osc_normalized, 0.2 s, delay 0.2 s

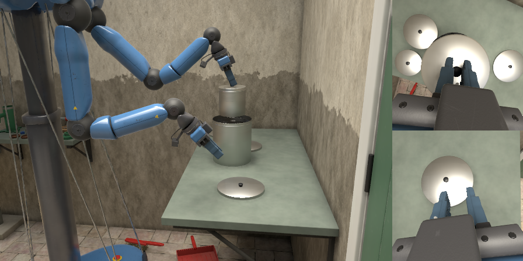R 530 -253 170, 67 -6 -74, -8 -100 0, 30. L 674 95 366, 40 -6 -91, -14 -99 0, 16. Base. Camera 300 -1367 584, 13 95 -28, 99 -15 -3

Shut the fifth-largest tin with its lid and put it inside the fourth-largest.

[0.000, 0.000, 0.000, 0.000, 0.000, 0.000, 0.37, 0.003, 0.003, -0.159, 0.000, 0.000, 0.000, 0.99, 0.000, 0.000, 0.000]
